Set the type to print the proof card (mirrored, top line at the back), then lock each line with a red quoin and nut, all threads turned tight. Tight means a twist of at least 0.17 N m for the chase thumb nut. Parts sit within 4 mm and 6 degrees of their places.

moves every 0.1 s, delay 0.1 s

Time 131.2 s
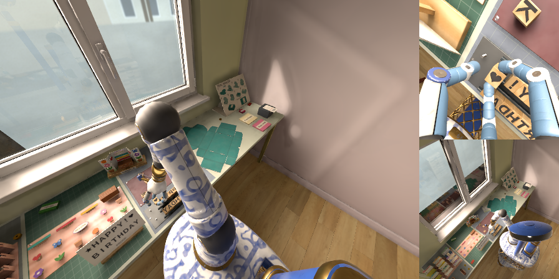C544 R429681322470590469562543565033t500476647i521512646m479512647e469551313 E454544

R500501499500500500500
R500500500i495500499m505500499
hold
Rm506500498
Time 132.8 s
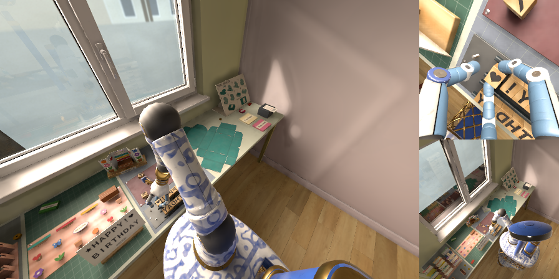C544 R430688323469590469564544563032t500476647i521511647m479511646e468555318 E454544

Ri500503498m500504498
Ri500503499m499504499
Ri501502499
Ri501501500m499501500
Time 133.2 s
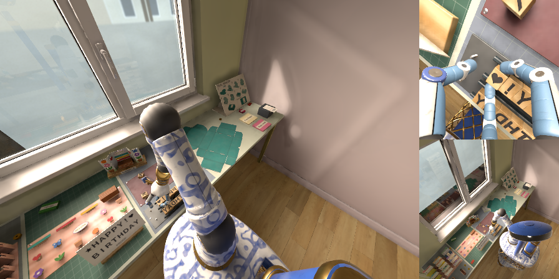C544 R430689323469590469564544563039t500470647i522514645m478515645e467556319 E454544

Ri502501501m498501500
Ri502500502m498499501
Ri502499501m498499501
Ri502499501
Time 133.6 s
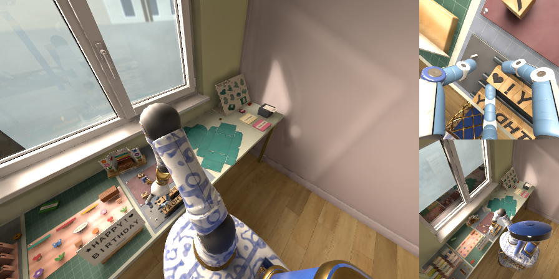C544 R430689323469590469564544563042t500470647i524516646m476516646e467556318 E454544

hold
R500496500
R501492499
R501489499
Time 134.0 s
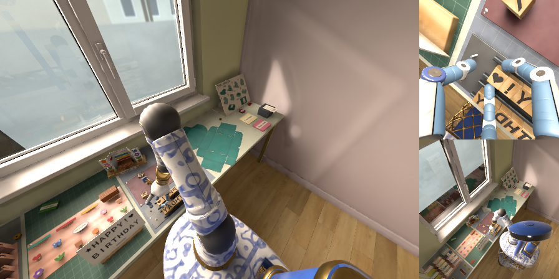C544 R430688323469590469564544563043t500470647i525515647m475515647e468555318 E454544

R501487498500499500500
R502489493499498500500
R504494488498498501500
R505498484498498502500
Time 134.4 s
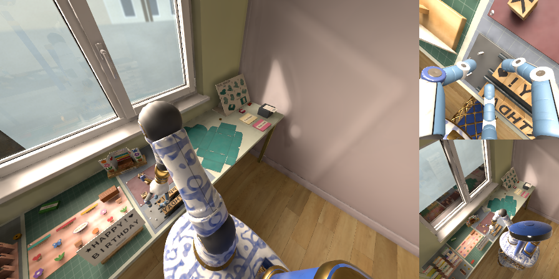C544 R431683322469590469563544564043t500470647i525515647m475515647e470552314 E454544

R505499481498497502500
R502499480498497501500
R499500480499497501500
R494501483
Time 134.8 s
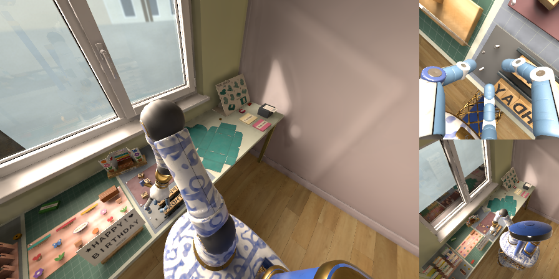C544 R432682314468588465560547565043t500470647i525515647m475515647e471551313 E454544

R491501485
R488503487499500500500
R487507487
R487510488
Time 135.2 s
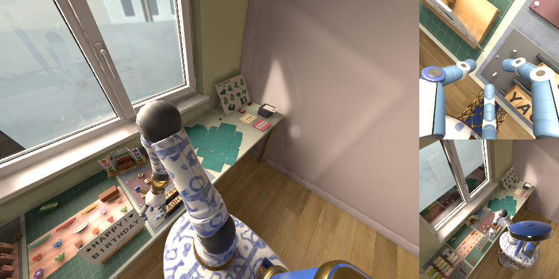C544 R428683307468588464559548565043t500470647i525515647m475515647e469551312 E454544

R488511488
R489511488
R490511489
R491509492
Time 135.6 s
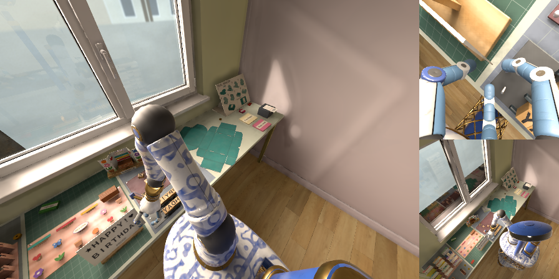C544 R423688302468588464559548565043t500470647i525515647m475515647e464555314 E454544

R493506493
R495503495
R496501496
hold
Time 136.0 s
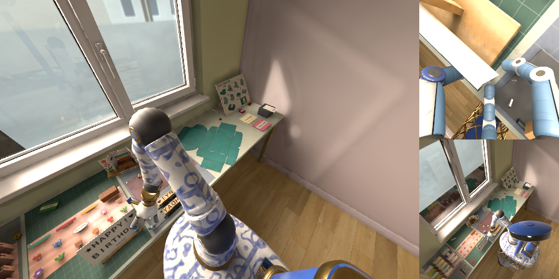C544 R420691299468588464559548565043t500470647i525515647m475515647e462557316 E454544

hold
hold
hold
R499499499
R498499498
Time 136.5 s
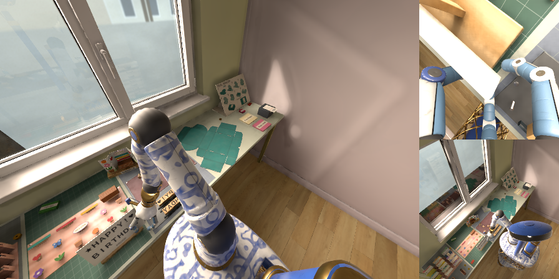C544 R419691298468588464559548565043t500470647i525515647m475515647e461558316 E454544

R497500497
R497500497
R496500496
R496500496
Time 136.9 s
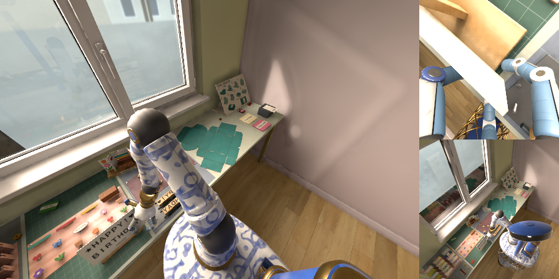C544 R418691297468588464559548565043t500470647i525515647m475515647e461558315 E454544

R496500496
R496500496
R496500495
R496499495
